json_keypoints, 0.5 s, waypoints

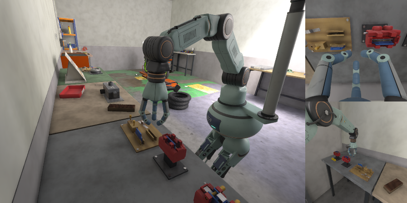R 541 288 154, 1 1 -100, 27 96 1, 26, tips 0 -21 147, 18 11 146, -18 10 147. Base. Camera 658 755 428, -21 -90 -38, -98 21 4
{"arm": {"points": [540.2, 286.2, 273.6, 535.0, 265.6, 153.3, 547.2, 309.7, 153.9], "thumb": [0.0, -20.8, 146.5], "index": [18.4, 10.9, 146.4], "middle": [-17.7, 10.3, 146.8]}, "base": [0.0, 0.0, 0.000]}

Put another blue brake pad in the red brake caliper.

{"arm": {"points": [582.6, 215.5, 222.1, 577.2, 192.7, 102.2, 588.1, 237.5, 102.0], "thumb": [0.0, -21.0, 146.6], "index": [18.4, 11.2, 146.4], "middle": [-17.9, 10.6, 146.9]}, "base": [0.0, 0.2, 0.000]}
